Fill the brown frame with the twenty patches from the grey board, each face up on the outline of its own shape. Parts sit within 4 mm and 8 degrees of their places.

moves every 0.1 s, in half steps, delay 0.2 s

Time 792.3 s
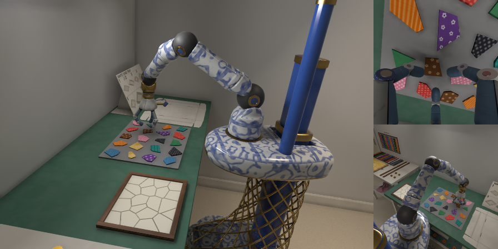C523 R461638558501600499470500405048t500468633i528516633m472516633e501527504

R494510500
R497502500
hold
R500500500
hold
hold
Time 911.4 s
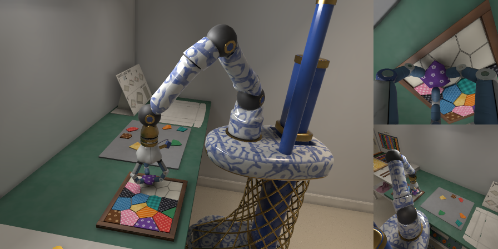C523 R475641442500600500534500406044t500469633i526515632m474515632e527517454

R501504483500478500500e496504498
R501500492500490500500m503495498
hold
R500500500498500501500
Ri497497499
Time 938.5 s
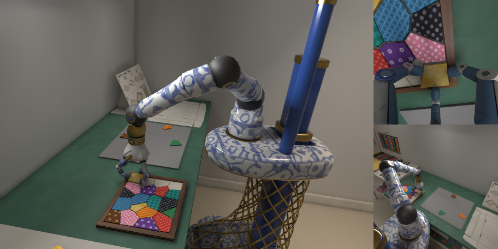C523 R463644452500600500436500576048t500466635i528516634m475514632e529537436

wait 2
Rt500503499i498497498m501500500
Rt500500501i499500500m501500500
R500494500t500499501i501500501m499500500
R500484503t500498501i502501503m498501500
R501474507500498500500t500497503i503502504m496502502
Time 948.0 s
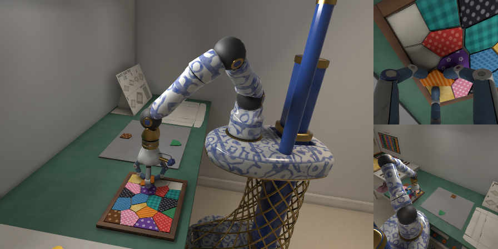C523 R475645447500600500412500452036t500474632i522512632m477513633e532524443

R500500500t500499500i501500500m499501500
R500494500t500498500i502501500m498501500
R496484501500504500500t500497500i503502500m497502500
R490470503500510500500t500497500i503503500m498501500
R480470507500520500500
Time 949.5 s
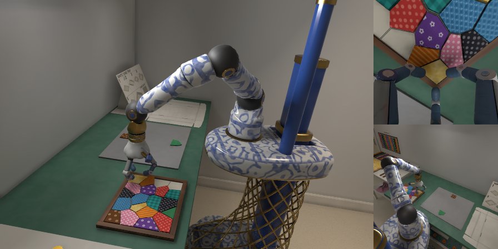C523 R463641451500600501400500492044t500470632i526515632m474515633e528530441

R507492499497486500500
R517494496498470501500
R526496491500452500500
R532498489500442500500
R534502490500442500500
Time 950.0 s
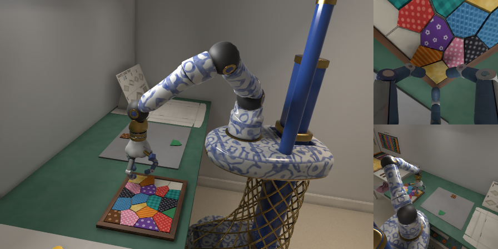C523 R465640451500600500402500479044t500470632i526515632m474515633e529527443

R528504493500450500500
R520506493500462500500e507492502
R512506495500478500500e506498498
R506502498500490500500
hold
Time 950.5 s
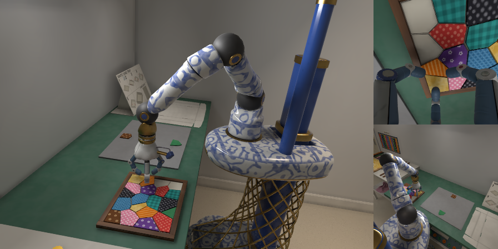C523 R473641448500600500423500436044t500470632i526515632m474515633e531522445

R500500500
hold
hold
R500500500500506500500
R500500500500512500500
R500500500500528500500
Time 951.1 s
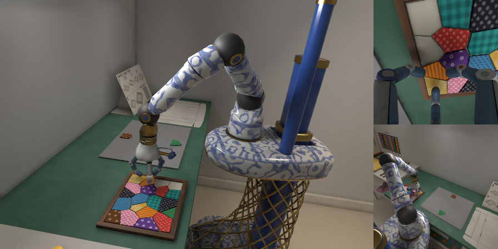C523 R473641448500600500426500433044t500470632i526515632m474515633e531522445

R500500500500546500500
R501500502500556500500
R501500502500558500500e512514480
R500500500502550499500
R500500500502536499500
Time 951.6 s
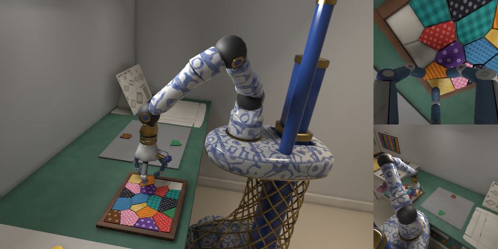C523 R473641448500600500406500466044t500470632i526515632m474515633e533523443

R500500500500522500500
R500500500500510500500
hold
hold
hold
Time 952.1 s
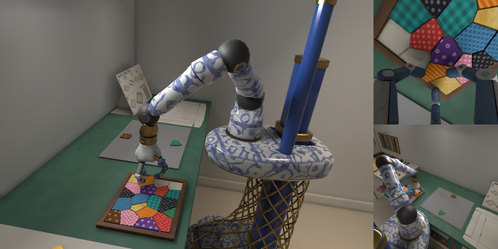C523 R473641448500600500401500490044t500470632i526515632m474515633e534525440

R502502499498500510500
R504504499497500521500
R506508500496500524500
R504512499497500521500
R503514500500500513500
R501510502
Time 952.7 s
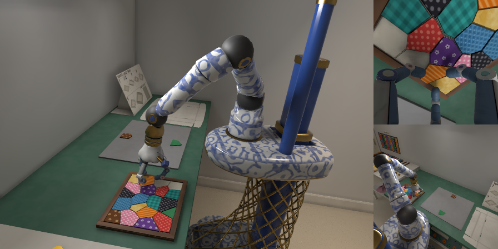C523 R474642448488599498401488490044t500470632i526515632m474515633e537522441

R500506500
R500504500
R497502500
R494500500
R494498500
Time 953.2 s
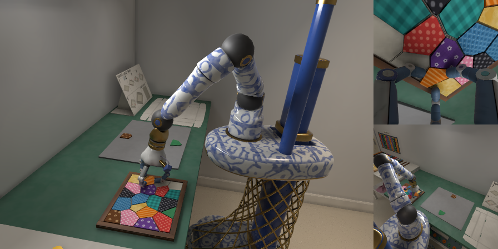C523 R474645448482598498402482490044t500470632i526515632m474515633e537522441

R494498500
R497498500
R500494500499500498500
R502486499499500490500
R500482500503500482500
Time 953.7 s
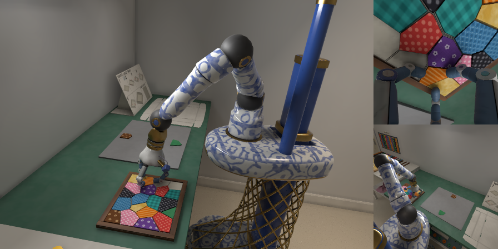C523 R473645448483598498402482490044t500470632i526515632m474515633e537522441

R500484500503500479500
R501486502503500479500e486518493
R500492503501500486500e491514495
hold
hold
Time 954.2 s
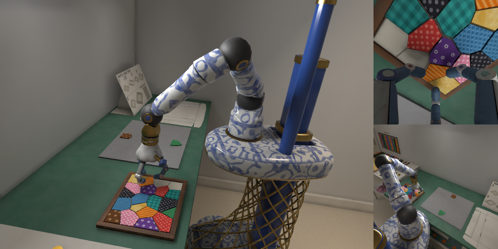C523 R473641448498600500401498490044t500470632i526515632m474515633e535524440

hold
R500500500500494500500
R500498500500486500500
R500498500500474500500
R500500500500460500500
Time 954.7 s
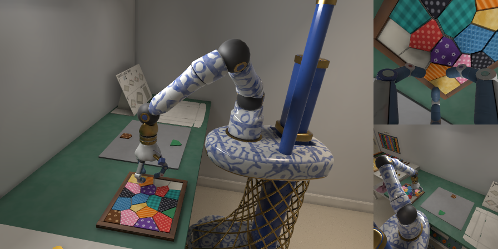C523 R473641448500600500401500488044t500470632i526515632m474515633e535525440

R500500500498458501500
R500498500498464501500
R501498502500478500500
R500500500500488500500
R500500500
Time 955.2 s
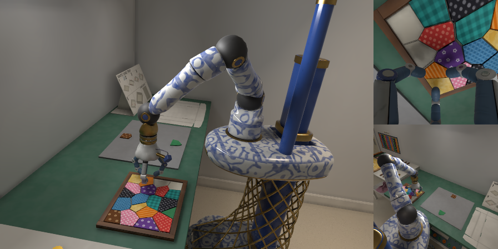C523 R473640448500600500410500457044t500470632i526515632m474515633e533523443

hold
hold
hold
R504500507495500491500
R510502515490500482500
R510506518487500482500
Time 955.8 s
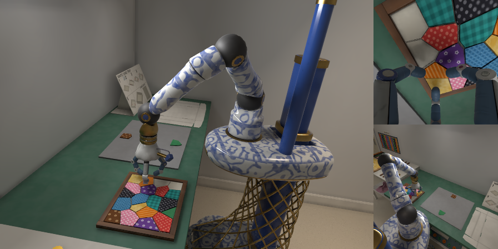C523 R473641448500600500412500452044t500470632i526515632m474515633e533522444

R510508515489500483500e467510517
R508510509493500488500
R503512503
R498508501
R500502500
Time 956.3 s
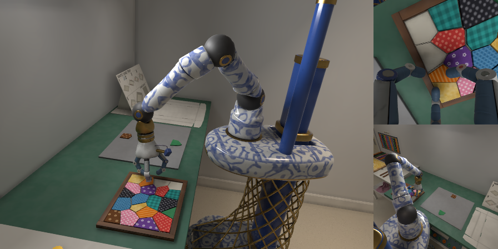C523 R476643451514599491413508452044t500470632i526515632m474515633e525524449

R504500499
R506500498
R506500495
R506500495
R504496499
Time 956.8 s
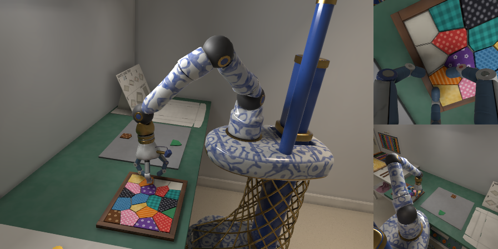C523 R477644451515598491413508452044t500470632i526515632m474515633e524524449

R500494500501500502500
R492490494506500508500
R485488489510500515500
R484490487511500519500
R485492489510500518500
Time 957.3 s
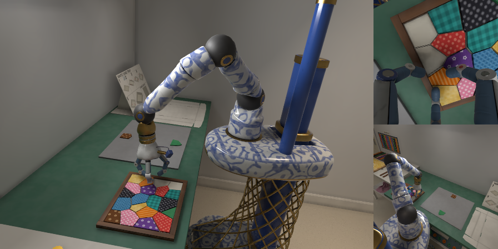C523 R477643450512599493413507452044t500470632i526515632m474515633e527523447

R489496493507500512500
hold
hold
hold
hold
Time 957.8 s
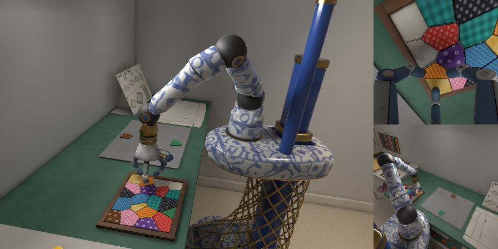C523 R473641448500600500412500452044t500470632i526515632m474515633e533523443

R502490506t500497502i503502502m497502502
R507482518
R515480542500496500500
R521482569500494500500e503470531
R530486598500492500500t500499500e498464544
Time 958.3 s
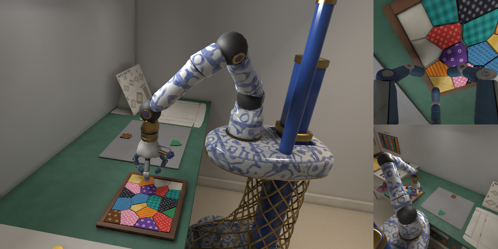C523 R475638451500600500413500451049t500468634i528516634m472516634e533521445

R538490614500492500500e489458559
R540494626500492500500e483460567
R541498627502490499500e480468569
R541504627502490499500e475476573
R541510627500490500500e469484578
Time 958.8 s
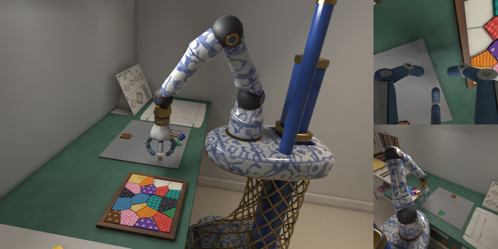C523 R484636480499600499417499445050t500467634i528517634m471517634e531510459

R541516627501490502500
R540518623503490500500
R536520611502492499500
R530520595502492499500
R525516573501494502500
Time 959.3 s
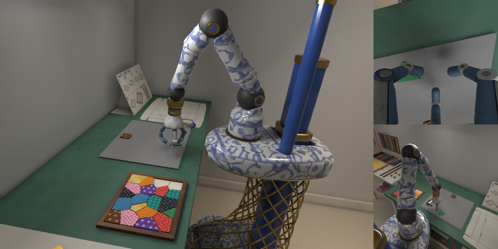C523 R496639514500600499422499437051t500466634i528517634m471517634e523505483

R517512551501496502500e487508537
R510506528e490508513
R503502510e494504505
R501502504e497502503
Re500502500
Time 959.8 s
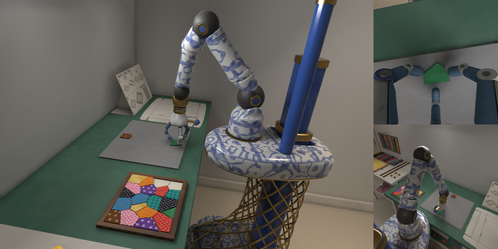C523 R501643529500600500425500434051t500466634i528517634m471517634e518507497

hold
hold
hold
R495508497
R491516495
R493518498
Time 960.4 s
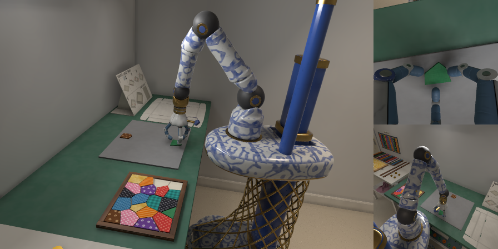C523 R501643530500600500425500434051t500466634i528517634m471517634e517508498

R496516501
R498512501
hold
R499506498m499500501
Ri501500501
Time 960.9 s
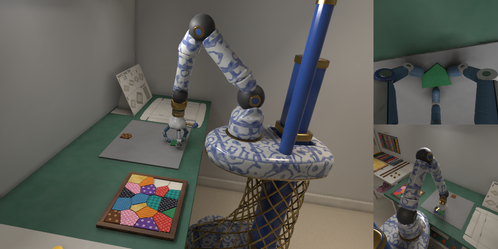C523 R500647529500600500425500434050t500467633i528517634m472517634e514510499

Rt500500502
hold
Rt500503500i498499499m502499499
Rt500505499i496498499m504497499
hold
Ri497498500m505497500
R500504500t500498501i499499499m501500499
Rt500500501i496498498m503498498
Rt500501500i495497498m504498498
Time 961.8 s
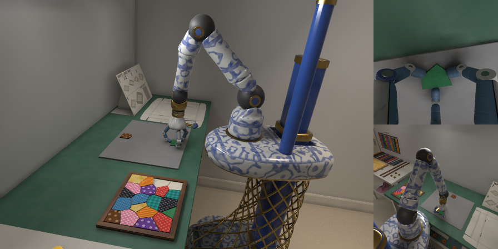C523 R500647529500600500425500434043t500470632i526515633m475514633e514510499

Rt500503499i494496498m506497498
hold
Rm505497499
hold
R500498500
R502490499
R500476494500504500500
R499464483499508498500t500504498m505496497
R492466457499522498500m506495497
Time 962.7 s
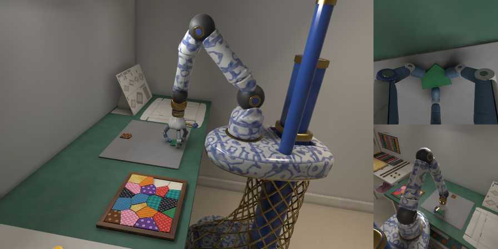C523 R500646529500600500425500434042t500470632i524513632m476514633e515510499

R488478429502538499500
R484484403502552499500e527498407
R482488385500562497500e532504395
R481494375499568498500e536512394
R480498373499570498500m505494497
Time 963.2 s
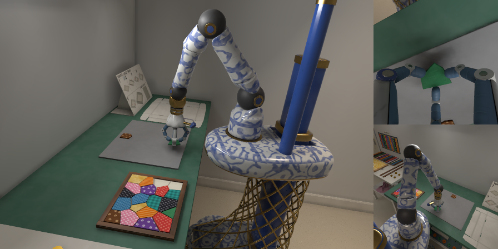C523 R497639514500600500409500458041t500470632i524513632m476514633e522506482

R480504373499570498500
R479508372499570498500e545534407
R480510373499570498500e546542409
R481512378500566500500
R483512389500560500500
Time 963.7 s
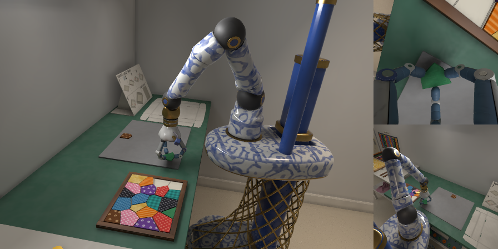C523 R491639479500600500403500523041t500469632i524513632m475514633e534512453

R486512405499552498500
R489512428499540498500
R490508451498528501500e514526473
R494504474498516501500
R497502490
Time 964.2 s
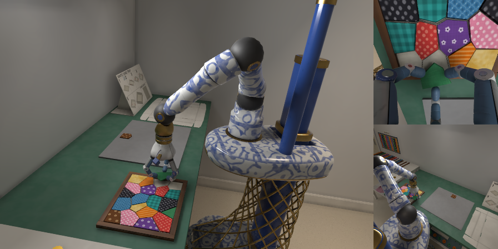C523 R487642451501600501427500569041t500469632i524513632m475514633e544524436

R499502498497502500500i497498499m505494496
R500500500
R500500500500500500500
hold
hold
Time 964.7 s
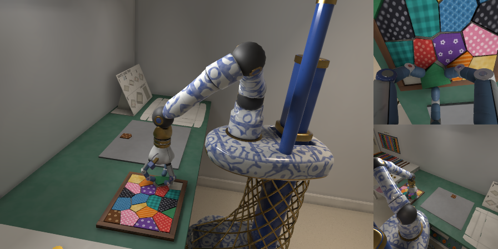C523 R486643447500600499433501574041t500469632i524513632m475514632e545526434

R498504501500510500500
R497508503500520500500
R497508503500516500500
R498508501
hold
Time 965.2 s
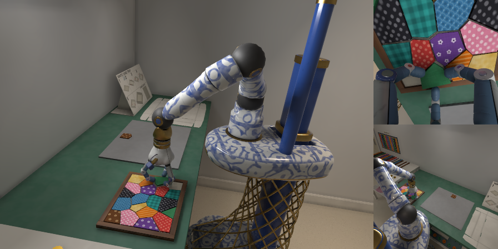C523 R485644448500600500439500579041t500469632i524513632m475514632e544527434

R500502500
hold
hold
R498500501500502500500t500504499i498499500m504496498
Rt500501500i499500500m501498500
R498496501500502500500t500499501i501500500m499500500
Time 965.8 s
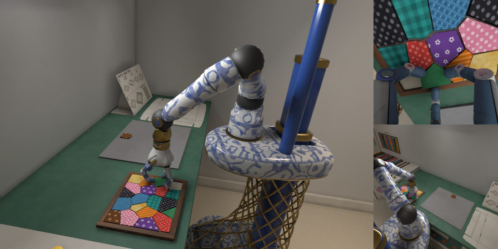C523 R485645448500600500441500581041t500469632i524513632m475514632e544528433

R500490503t500498502i501501500m499501500
R498476507i502501500m498501500
R492464515502502499500t500499501i504503501m497502501
R478468539502508499500t500500499e490490513
R464478566500512500500e469496519
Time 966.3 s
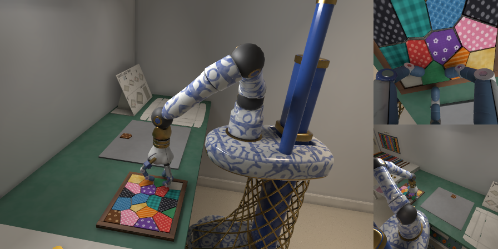C523 R485642449500600500442500581044t500468634i525513633m474514633e544526434

R451484591500516500500i501501500m499501500e445500528
R441486610500520500500e429506536
R437492618500522500500e421514543
R434496621501524502500e420520548
R434500621501522502500e420526554
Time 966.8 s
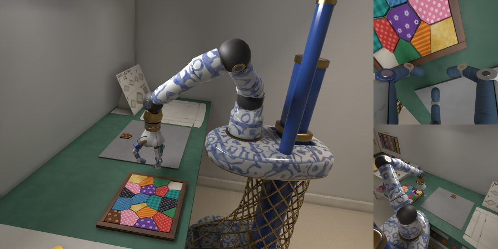C523 R474636469501600500453501588048t500468633i528516633m472516633e533525441

R437504621500522500500e419532560
R438510619500522500500e422538565
R437514621501522502500e425542573
R437516618501522502500e431546579
R439516614500522503500e439548583
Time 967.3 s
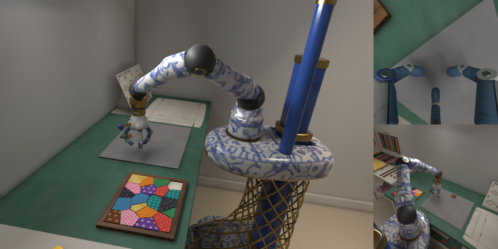C523 R456637502501600500474501596049t500468633i528516633m472516633e510534457

R445516603500520503500e449548582
R452516589501516502500e461546572
R464512566501512502500
R475508545500510503500
R485506523
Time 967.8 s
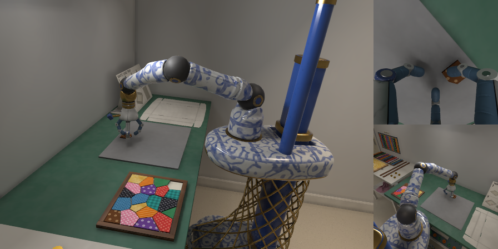C523 R441641533501600500493500600049t500468633i528516633m472516633e493547480

R492502509
R497500503501500502500
hold
hold
hold
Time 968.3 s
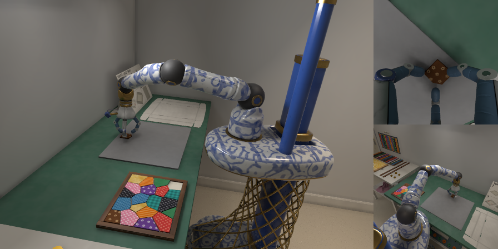C523 R437643539500600500497500600049t500468633i528516633m472516633e491551486

hold
R500504506t500496504i504502505m497502505
R499512511500502500500t500497504
R501516510
R500514503i501501501
R502508499
R502506499
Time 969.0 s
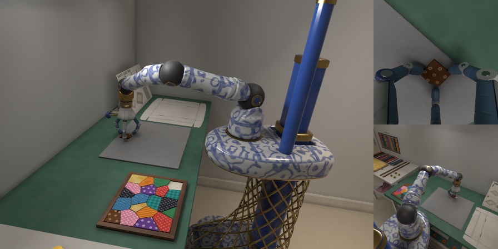C523 R437645541500600500498500600056t500465637i532518638m469518638e490552488

Rt500499500
Rt500499501
Rt500499501
Rm499501501
Rt500502498i497499497m502499497
R500510500t500505494i495498495m504498495
R500512500
R500508500t500503497i496498498m504498498
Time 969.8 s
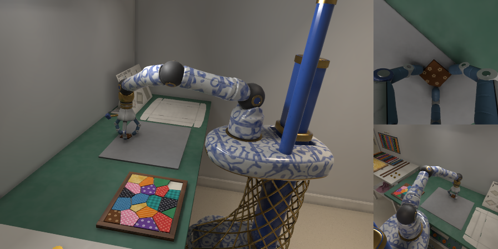C523 R437645541500600500498500600056t500464638i531518637m469518637e490553488

Rt500500502i499499500m501499500
Rt500500503i496497499m504497499
Rt500501502
R500500500t500503500i494497498m506497498
R502494499t500503499
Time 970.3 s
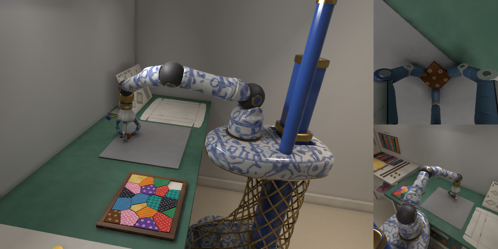C523 R437646541500600500498500600049t500467634i528516633m472516633e490553488

R503480495500496500500
R507468486500488500500t500503498m506497497
R521472466501470502500i494498497e515468464
R535480445501448502500e523460447
R546484425500430500500t500504499e535446439
